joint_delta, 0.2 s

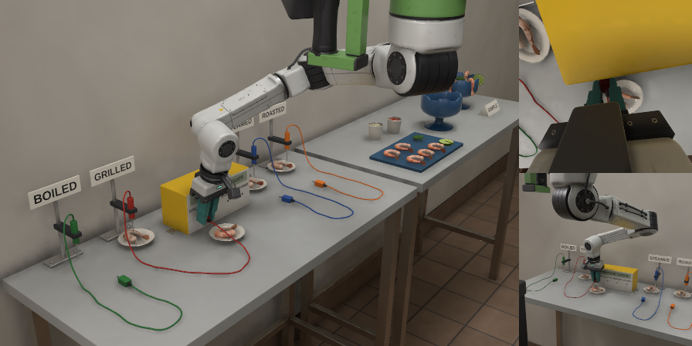R joints 34 79 -110 95 -118 67 -104, 814 105 53, 26 -3 -97, -11 -99 0, 17. Torso joints 540. Base. Camera -81 1162 759, 52 -76 -39, -83 -56 -1

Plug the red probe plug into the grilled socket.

R497500502483505494487483 B500500500
